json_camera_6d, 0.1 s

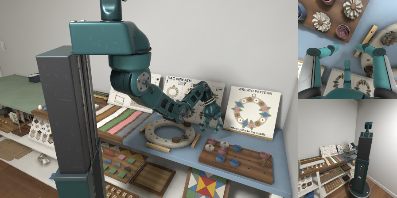R 340 170 1143, 0 93 38, -83 -21 51, 52, tips 0 -34 152, 29 17 152, -30 17 152. Base. Camera 1535, 0 -93 -38
{"arm": {"position": [0.340, 0.170, 1.143], "rotation": [-0.555, 0.314, -0.770, -0.832, -0.213, 0.513], "gripper": 0.052, "thumb": [0.000, -0.034, 0.152], "index": [0.029, 0.017, 0.152], "middle": [-0.030, 0.017, 0.152]}, "base": [0.000, 0.000, 0.000]}

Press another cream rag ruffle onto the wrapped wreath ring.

{"arm": {"position": [0.371, 0.184, 1.112], "rotation": [-0.685, 0.275, -0.675, -0.729, -0.254, 0.636], "gripper": 0.052, "thumb": [0.000, -0.035, 0.152], "index": [0.029, 0.017, 0.152], "middle": [-0.030, 0.017, 0.152]}, "base": [0.000, 0.000, 0.000]}
